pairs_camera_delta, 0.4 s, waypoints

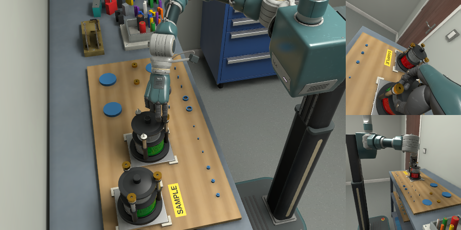R -32 -7 1249, -1 69 73, -13 72 -68, 31, tips 15 25 124, 25 73 126, 7 70 126, -10 40 66, -22 39 59. Base. Camera 1088, 0 -68 -73

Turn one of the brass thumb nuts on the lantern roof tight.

position x=+0 y=+17 z=-15 rotation rx=+0.2 ry=+0.1 rz=+0.2 grip=-4 thumb thumb_x=+0 thumb_y=+0 thumb_z=+0 index index_x=-1 index_y=-6 index_z=+0 middle middle_x=+0 middle_y=-1 middle_z=-1 ring ring_x=+0 ring_y=+0 ring_z=-1 little little_x=+0 little_y=+0 little_z=+0 | base forward=+0 left=+0 turn_left=-0.1
